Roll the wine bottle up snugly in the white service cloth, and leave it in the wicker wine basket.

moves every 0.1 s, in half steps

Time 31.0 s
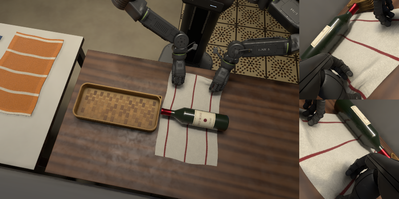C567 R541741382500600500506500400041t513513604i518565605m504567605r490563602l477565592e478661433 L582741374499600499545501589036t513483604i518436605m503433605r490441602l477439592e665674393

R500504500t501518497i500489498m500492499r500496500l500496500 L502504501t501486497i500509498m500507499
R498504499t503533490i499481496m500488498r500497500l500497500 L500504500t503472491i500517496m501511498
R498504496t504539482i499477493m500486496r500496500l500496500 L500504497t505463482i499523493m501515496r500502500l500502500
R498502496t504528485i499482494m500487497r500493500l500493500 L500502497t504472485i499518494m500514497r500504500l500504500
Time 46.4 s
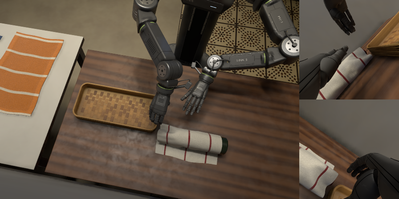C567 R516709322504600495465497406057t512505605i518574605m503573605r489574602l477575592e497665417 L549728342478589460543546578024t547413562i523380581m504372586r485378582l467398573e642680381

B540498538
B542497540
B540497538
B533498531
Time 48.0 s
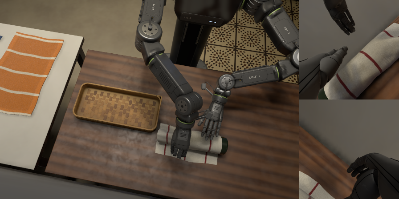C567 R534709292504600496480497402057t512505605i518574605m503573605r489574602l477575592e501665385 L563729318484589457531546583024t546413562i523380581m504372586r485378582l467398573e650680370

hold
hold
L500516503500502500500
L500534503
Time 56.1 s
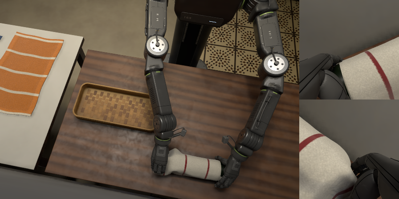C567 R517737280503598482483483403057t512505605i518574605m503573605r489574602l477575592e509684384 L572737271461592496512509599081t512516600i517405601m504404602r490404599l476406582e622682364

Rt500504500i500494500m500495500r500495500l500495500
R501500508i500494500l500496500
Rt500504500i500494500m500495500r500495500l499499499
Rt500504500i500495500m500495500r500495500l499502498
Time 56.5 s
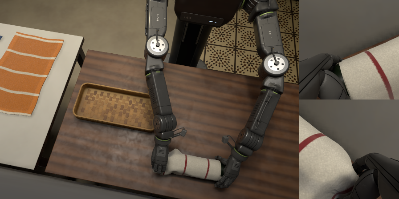C567 R517737280503598482483483403047t512508605i518567605m503568605r489569602l478568593e509684384 L572737272461592496512509599081t512516600i517405601m504404602r490404599l476406582e622682364

R498500509t500504500i500495500r500495500
Rt500504500i500495500m500496500r500495500l499505498
R498498509t500504500i500496500m500496500r500495500l500506499
Rt500505500i500496500m500496500r500494500
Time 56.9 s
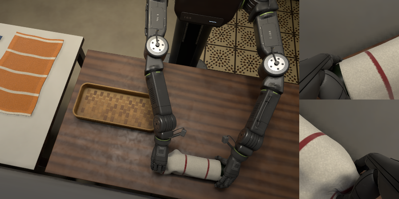C567 R517737280503598482483483403037t512513605i518561605m504563605r490562602l477574591e509684384 L572737272461592496512509599081t512516600i517405601m504404602r490404599l476406582e622682364

Rt500505500i500496500m500496500r500494500
Rt500505500i500496500m500496500r500494500 Lt500502500i500507503m500511503r500510503l499505503
Rt500505500i500496501m500496501r500494500 Lt500494504i500507504m499517503r500518504l499509506
Rt500505499i500496500m500496500r500494500 Lt502486505i500507504m499517503r499518504l499515508
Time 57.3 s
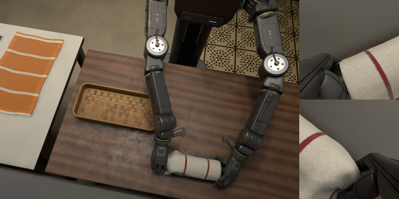C567 R517737280503598482483483403026t512518605i517556606m504557605r490554603l477575591e509684384 L572737272461592496512509599081t512514602i517410604m503417605r490417602l475413586e622682364

Rt500505500i500495500m500495500r500494500 Lt503479505i500503502m498510504r497517502l501515506
Rt500505500i500494500m500495500r500494500 L500498506t500502499i500501500m500518498r498518500l501512504
Ri500495500m500495500r500494500 Lt500497501i500503501m500518497r500518498l501507502
Rt500505500i500494500m500495500r500493499 Lt502484501i499506502m501518496r501517497l501503501
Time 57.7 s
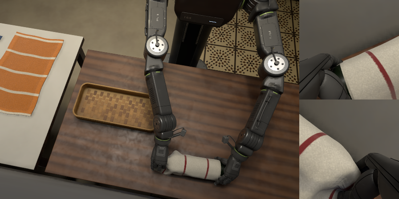C567 R517737280503598482483483403019t512520605i518551606m504551605r489548603l477575591e509684384 L572737271461592496512509599080t514513602i518411604m502430605r487434603l476428592e622682364

Rt500502500i500493500m500495500r500493499 Lt502476503i500501500m501517495r501517496
Ri500492499m500495500r500492499 Lr502517496
Ri500496498m500495500r501492499 Lt500484502m501518495
Rm500495500r501492498 Lt499484502i498503501
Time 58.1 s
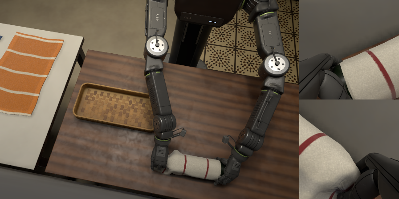C567 R517737280503598482483483403018t512517605i518549606m504545606r489544604l477575591e509684384 L572737272461592496513509599074t516507603i519410604m502430606r486436603l476429592e622682364

Rm500494500r501495498 Lr502515496
Rm500494499 Li497502501
Rt501508499m500498499l500499500
Rt502525493i499489496m500495496r501493497l500498501
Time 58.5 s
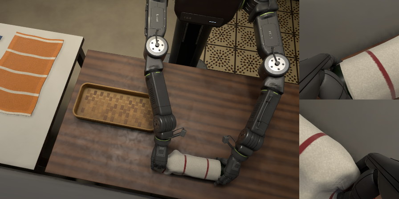C567 R517737280503598482483483403015t512518605i518548605m503542606r489544604l477575591e508684384 L572737272461592497513509599074t516507603i516411604m502430606r486436603l476429592e622682364

R501490508t504539483i499481491m501491494r502492496l500497501 L500492506
R501478508t506544476i498477488m501488493r502490495l500497501 L500482506
R501460508t506539479r502492496l500498500 L500464506
R499442510t505534481i500480490m500492495 L500444506e504464495
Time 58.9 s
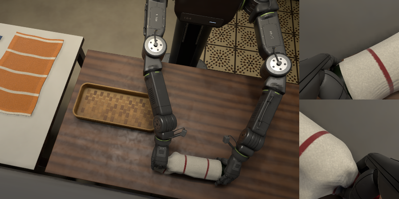C567 R517735279503598482483483403000t513529602i518545604m504538603r489541602l477572592e507683384 L573735271460592497513509599074t516507603i516411604m502430606r486436603l476429592e623681364

R498430511 L499428507
R499420513r501495498l500499500 L499418507
R498424511m501493496 L499422507
R499436510 L500436506
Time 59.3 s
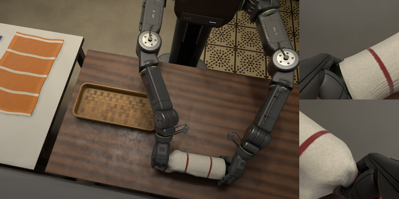C567 R517723280503598482483483403000t513530602i518545604m503538603r490541602l477571592e501676384 L572724272460592497513509599074t516507603i516411604m502430606r486436603l476429592e626673363

R499454510l500499500 L500454506
L500470506
L500484506
Rl500499500
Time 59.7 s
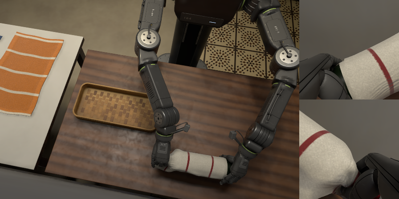C567 R517720280503598482483483403000t513530602i518545604m504538603r490541602l477570592e500674384 L572720272460592497513509599074t516507603i516411604m502430606r486436603l476429592e627670363

hold
hold
R480492520l500499500 L481492516
R458492533500500497500 L459492528501498498500
R426492552503500497500 L425490546503500497500
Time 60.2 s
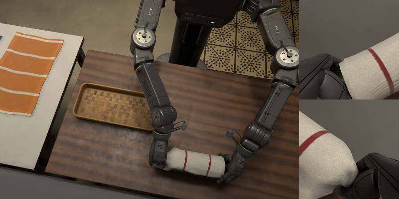C567 R513720282503598482483483403000t513530602i518545604m504538603r490541602l477568592e495673385 L569720274460592497513509599074t515507603i516411604m502430606r486436603l476429592e627669363

R401494565504502495500 L402488561504500495500e459462496
R388494575504502495500m501492496l500499500 L387488569504500495500e447460497
R385496578504502495500 L385488572504500495500e439458500
R387494579504502495500 L386488573504500495500e434462503
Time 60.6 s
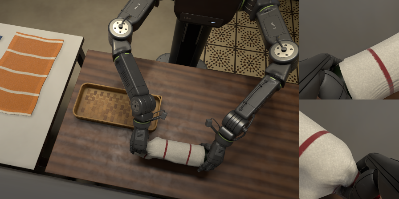C567 R495720294505599484481486403000t513529602i518545604m503538603r490541602l477567592e474671394 L550719284462592500515506599074t515507603i516411604m502430606r486436603l476429592e621663363

R390494582504502495500t505534481i498479490 L389488576505500494500e432476502
R393494584504502495500l500499500 L392490579e439496500
R394496588505502497500 L394490583504500495500e443504501
R396496590505502497500 L397490585504500495500
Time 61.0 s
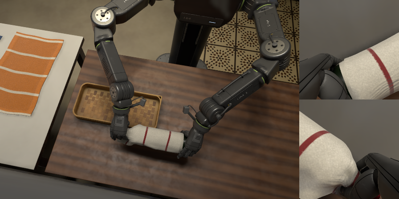C567 R476720307507599487480488403000t514529602i518546604m503538603r490541602l477567592e458670407 L532718297464593502516504599074t515507603i516411604m502430606r486436603l476429592e612659364

R399496592505502497500 L400490588504500495500
R402496595504502495500 L403490591504500495500
R405494597504502495500 L404490592504500495500
R406494599505502497500 L406490593505500497500
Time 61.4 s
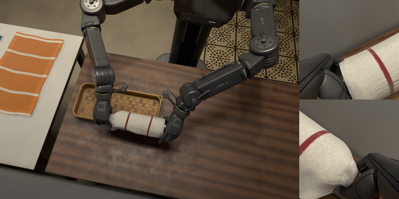C567 R459720323509599489479491403000t514529602i518546604m503538603r490540602l476567592e446671423 L514718312466594505517501598074t515507603i516411604m503430606r486436603l476429592e602657365

R409494599 L407490594505500497500e427508516
R409494599505502497500 L409492596505498497500e429528515
R413494597 L412492596504498495500e433542516
R425494583503502497500 L425492580e439544516
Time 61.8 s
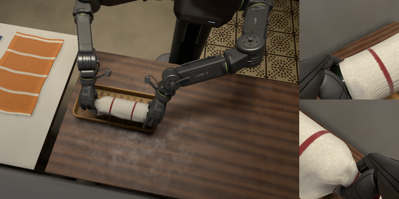C567 R445720337510599491478494403000t514529602i518546604m503538603r490540602l476567592e440671439 L500717326468594507518499598074t515507603i516411604m502430606r486436603l476429592e591660368

R442494566 L442492564503500497500e450542515
R467494541 L469492539e467526511
L489494519
hold
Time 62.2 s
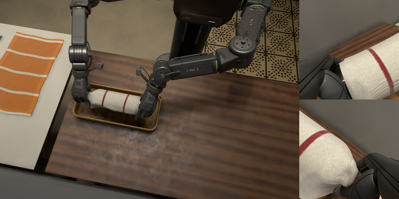C567 R437721346511599492477494403000t514529602i518546604m503538603r490540602l476567592e438671447 L492717334469595508518497598074t516507603i516411604m502430606r486436603l476429592e586665370

hold
R503494505500500500500
R503494505
hold
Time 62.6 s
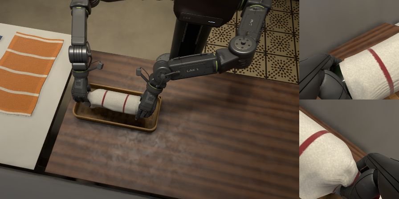C567 R437721346511599492477495403000t514529602i518546604m503538603r490540602l476567592e438671448 L492717334469595508519497598074t516507603i516411604m502430606r486436603l476429592e586665370

hold
hold
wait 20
R505504504 L506508505e494518500
R506520508500500500500 L508522509e498534499
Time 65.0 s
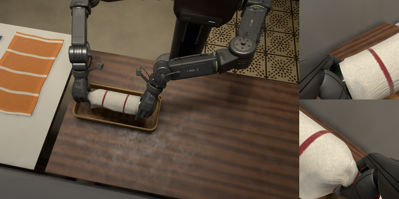C567 R437722346511599492477495403000t514529602i518546604m503538603r490540602l476567592e438671447 L492718334469595509519497598074t516507603i516411604m502430606r486436603l476429592e586666369

R509542511e500510497 L511544512e501560498
R511558512 L511558515e506574500
R511558515 L512560516500496500500e504574501
R511556518 L512558516e502566504
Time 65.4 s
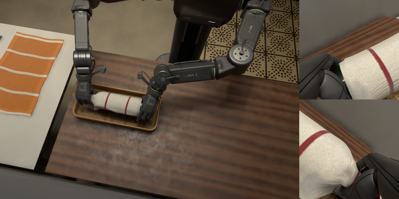C567 R439732347512599493478495403000t514529602i518546604m503538603r490540602l476567592e438673448 L494728336469595509518497598074t516506603i516411604m502430606r486436603l475429592e587676369

R508544518 L511546518e500556506
R508534518 L508536518e499544507
R505522515 L505524515
R505514512 L505516512500496497500
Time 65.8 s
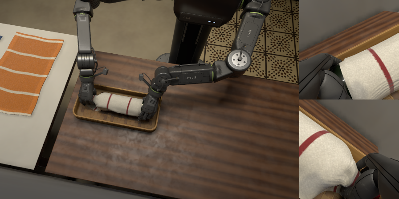C567 R439739350511599492478495403000t514529602i518546604m503538603r490540602l476567592e438675448 L494735339468594508518497598074t516506603i516411604m502430606r486436603l476429592e589685369

R503506508
hold
L505498504
hold
hold
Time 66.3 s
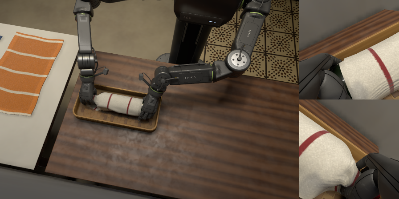C567 R440739350511599492478495403000t514530602i518546604m503537603r490540602l476567592e438675449 L495736339469595508517497598074t516506603i516411604m503430606r486436603l476429592e588686370

hold
R503494503
hold
hold
hold
R503494503500500500500
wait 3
R503498503t504533482 L502498501500500500500t497496501i502505501m500507498r502503499l501493498
Rt503525489i498487495m501500499r500503500l500502500 Lt496502501i503504502m501479499r503476499l500487496
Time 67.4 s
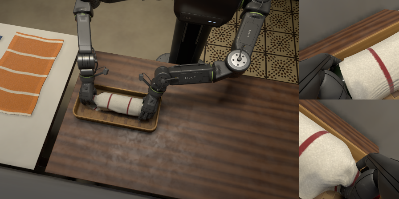C567 R439739350511599493478496403000t514530602i518546604m503537603r490540602l476567592e438675448 L495736339469595508517497598074t515507603i516412604m503429606r486435603l475428592e588686370

Rt500498502i499510502m499520504r498521503l501506500 Lt496508498i503497498m501472496r505464494l501486495
Rt499474504i500530502m500539503r498534502l500513498 Lt496513494i501489494m501467490r505463489l501484491
Rt500470503i502529501r500535499l501510498 Lt497514492i500487492m500485493r502485494l501488492
Rt499471500i501526498m502527499r500523497 Lt500507496i499491495m500497497r500497498
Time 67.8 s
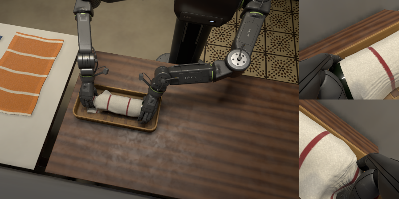C567 R440738350511599492478495403045t513512606i517571607m503569607r488571604l476578591e438675448 L495736339469595508517497598081t510520599i519404600m504397599r491397595l476409584e588686370

Rt499482498i501511498m502518497r501511498l500503499 Lt502501499i499497499m500503501r499502501
Rt499488498i500504499m500507499r501503499 Ll500497497
R503498503t500492498i500499500m499500500r501500500 Lr499501500l500497497
R502490504t500501500i500498500r500496500l500498501 L507486501
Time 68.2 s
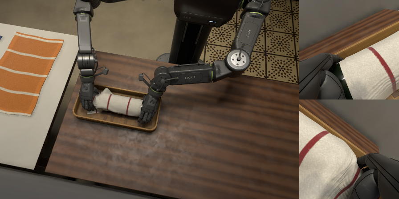C567 R440739350511599493478496403076t512494604i518581605m504584605r489581602l477581590e438675448 L495736339469595508517497598081t512521598i518400598m504400599r490399596l477406581e588686370

R500478506t500511502i500495501m500497501r500495500l500496501 L511474499
R498456506t500519502i500492501m500496500r500495500 L517452499
R496434507497500500500t500501500i500502500m500499500r500503500l500503499 L523434498
R495416512496500502500t500495499m500501500 L527418500497500500500
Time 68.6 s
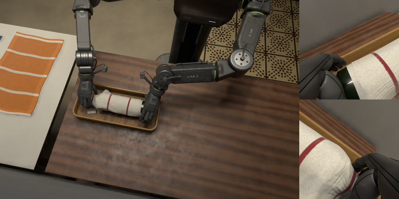C567 R439733351511599492478495403059t513506605i518576606m503579605r489577602l476578590e437674450 L497730339469595508517497599081t512521598i518401598m504400600r489400596l477406581e591683368

R495408515493500502500i500505499 L529412504494500500500e526450485
R500400521487500502500 L525404511486500501500e525440487
R502398528479500503500e497488556 L520400523479500503500e522424490
R505408531476500503500 L515408526475500505500e517418496
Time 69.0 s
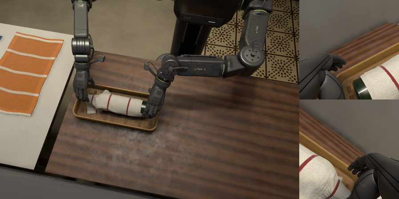C567 R438717353510598486478488403070t512498604i518581605m503581605r489581602l476581589e437672458 L501715340468595502517504598081t512521598i518401598m504400600r489400596l477406581e595673366

R505424528478498504500 L510424528478500504500e510420501
R504452520485498503500 L507454519485500503500e503448503
L505476510493500502500e500470503
R505492504497500500500
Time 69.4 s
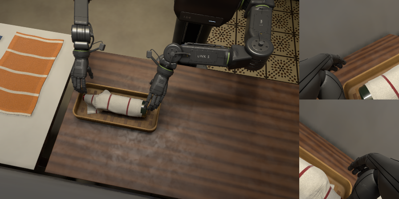C567 R438707357508597476479478405070t512498604i518581605m503581605r489581602l477581589e437671465 L502705343466594492517515597081t512521598i518401598m504400600r489400596l477406581e597663366

hold
hold
hold
hold
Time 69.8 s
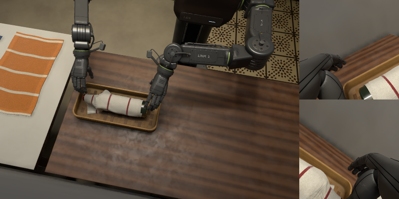C567 R439707357508597475478478405070t512498604i518581605m503581605r489581602l476581589e437671465 L502704343466594492517515598081t512521598i518401598m504400600r489400596l477406581e597662366

hold
R504498498 L503500500
L506502500
R506498500
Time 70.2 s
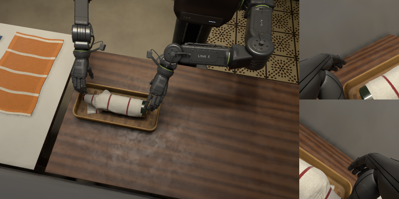C567 R439707356508597475478478405070t512498604i518581605m503581605r489581602l476581589e437671465 L502705342466594492517515598081t512521598i518401598m504400600r489400596l477406581e597662366

L504500501
hold
hold
hold
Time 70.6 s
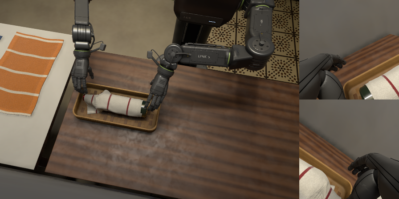C567 R439707356508597475478478405070t512498604i518581605m503581605r489581602l476581589e437671465 L502705342466594492517515597081t512521598i518401598m504400600r489400596l477406581e597662366

hold
hold
hold
hold
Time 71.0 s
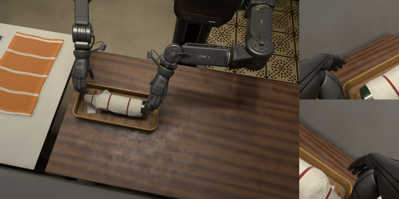C567 R439707356508597475478478405070t512498604i518581605m503581605r489581602l476581589e437671465 L502705342466594492517515597081t512521598i518401598m504400600r489400596l477406581e597662366

done
